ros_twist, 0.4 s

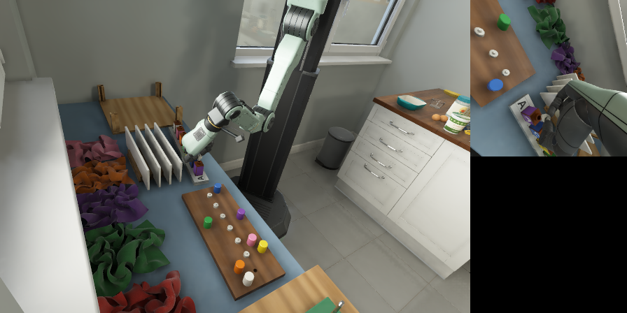R 525 -179 103, -49 -18 -85, 78 -53 -34, 3, tips 23 40 128, 25 69 131, 8 54 76, -14 52 68. Base. Camera 1262 152 709, -79 -20 -58, -36 92 17

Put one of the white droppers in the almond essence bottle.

twist: {linear: {x: -0.001, y: -0.004, z: -0.006}, angular: {x: 0.07, y: 0.22, z: 0.61}}
gripper: {position: 0.000}
thumb: {thumb_x: 0.000, thumb_y: 0.000, thumb_z: 0.000}
index: {index_x: 0.000, index_y: 0.000, index_z: 0.000}
middle: {middle_x: 0.000, middle_y: 0.000, middle_z: 0.000}
ring: {ring_x: 0.000, ring_y: 0.000, ring_z: 0.000}
cmd_vel: {linear: {x: 0.000, y: 0.000}, angular: {z: 0.000}}
